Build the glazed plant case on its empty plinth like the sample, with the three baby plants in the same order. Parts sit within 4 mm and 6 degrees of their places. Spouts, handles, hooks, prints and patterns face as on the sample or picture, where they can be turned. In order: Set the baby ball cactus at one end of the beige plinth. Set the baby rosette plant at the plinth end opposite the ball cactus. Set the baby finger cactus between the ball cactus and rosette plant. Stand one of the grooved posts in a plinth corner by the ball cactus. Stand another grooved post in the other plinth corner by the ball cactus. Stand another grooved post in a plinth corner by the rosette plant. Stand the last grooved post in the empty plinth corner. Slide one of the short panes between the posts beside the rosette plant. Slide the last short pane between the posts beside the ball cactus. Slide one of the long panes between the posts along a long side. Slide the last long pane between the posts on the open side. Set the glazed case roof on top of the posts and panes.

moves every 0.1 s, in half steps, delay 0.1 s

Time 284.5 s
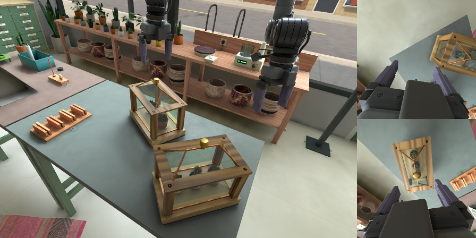C538 R485572427500600500415500447094e417480412 L581582372506599485407500464094e611544462

hold
hold
hold
hold
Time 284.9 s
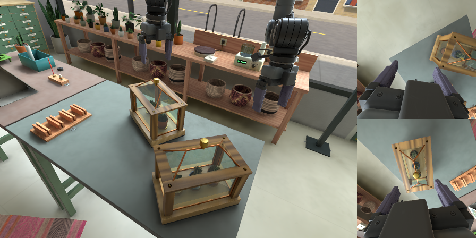C538 R485572427500600500415500447094e417480412 L581582371506599485407500464094e611544462

hold
hold
hold
hold
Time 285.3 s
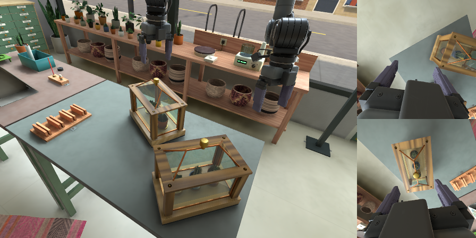C538 R485572427500600500415500447094e417480412 L581582371506599485407500464094e611544462

done
